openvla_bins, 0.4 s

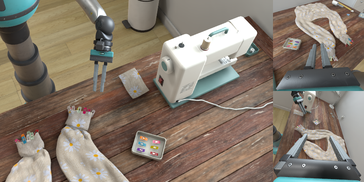R -451 43 757, 78 24 58, 38 56 -74, 80. L -140 -10 1092, -12 99 9, -99 -11 -10, 14. Camera 1136, 6 -53 -85

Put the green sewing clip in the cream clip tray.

128 128 128 128 128 128 255 87 136 192 141 139 128 45
